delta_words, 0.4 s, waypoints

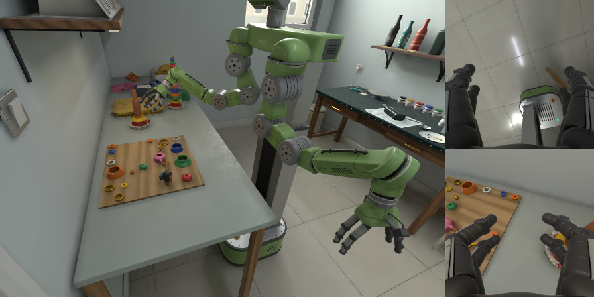R -407 483 1123, -60 58 -55, -68 0 73, 67, tips 18 -41 147, 18 41 146, -18 42 146, -18 -41 146. L 434 540 345, 9 98 -17, -100 9 1, 126, tips 18 74 147, 18 -74 147, -18 -74 147, -18 74 147. Base. Camera 664, 2 56 83, 100 -4 0

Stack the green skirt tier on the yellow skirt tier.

R up 40 near 147 ccw 5 open 1t500500500i500500500m500500500r500500500 L right 0 tipaway 0 B500500500
